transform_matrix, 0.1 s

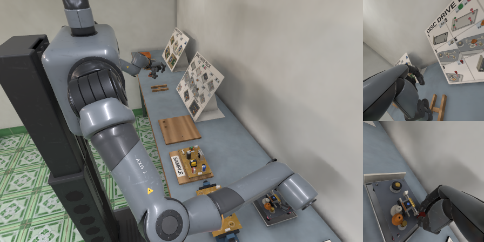R 592 -367 60, 0 -1 -100, 89 45 -1, 8, tips 16 34 123, 25 58 124, 6 58 124, -14 43 56. L 359 620 150, 20 28 -94, -73 -59 -33, 20, tips 17 -21 108, 26 -71 109, 6 -44 74, -13 -40 66. Base. Camera 132 -642 714, 23 77 -60, 96 -29 0
right matrix: -0.451 0.893 -0.003 0.592 0.893 0.451 -0.007 -0.367 -0.005 -0.006 -1.000 0.060; gripper: 0.008; thumb: 0.016 0.034 0.123; index: 0.025 0.058 0.124; middle: 0.006 0.058 0.124; ring: -0.014 0.043 0.056
left matrix: 0.649 -0.735 0.198 0.359 -0.756 -0.592 0.280 0.620 -0.089 -0.331 -0.939 0.150; gripper: 0.020; thumb: 0.017 -0.021 0.108; index: 0.026 -0.071 0.109; middle: 0.006 -0.044 0.074; ring: -0.013 -0.040 0.066
base: 0.000 0.000 0.000

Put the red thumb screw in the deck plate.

right matrix: -0.451 0.893 -0.002 0.590 0.893 0.451 -0.006 -0.367 -0.005 -0.005 -1.000 0.060; gripper: 0.000; thumb: 0.017 0.049 0.118; index: 0.024 0.051 0.121; middle: 0.006 0.050 0.120; ring: -0.013 0.043 0.056
left matrix: 0.649 -0.735 0.197 0.359 -0.756 -0.592 0.280 0.620 -0.089 -0.331 -0.940 0.150; thumb: 0.017 -0.022 0.108; middle: 0.006 -0.044 0.075; ring: -0.013 -0.041 0.066
